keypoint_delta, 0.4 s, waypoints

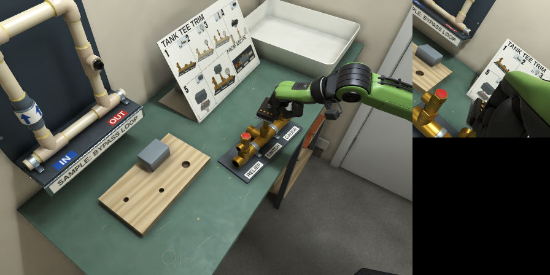R 187 603 580, -18 98 11, -82 -21 53, 0, tips 21 44 80, 18 45 123, 6 44 74, -10 40 66. Base. Camera 773, -1 77 64, 100 1 0

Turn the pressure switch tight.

R451500524501501500501501500t501501500i499505502m500500500r500500500 B500500500
